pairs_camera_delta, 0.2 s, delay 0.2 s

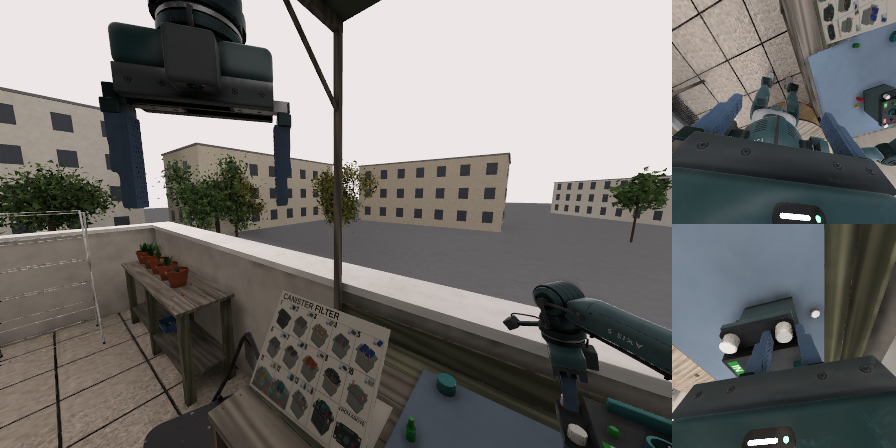R 484 358 466, 14 99 3, 62 -12 78, 33. L -113 -28 208, 0 99 14, 96 -4 29, 110. Base. Camera 608, 0 -99 -14

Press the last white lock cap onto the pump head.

R: position x=+0 y=-77 z=-10 rotation rx=+0.1 ry=+0.0 rz=+0.0 | L: position x=+0 y=+0 z=+0 | base forward=+0 left=+0 turn_left=+0.0
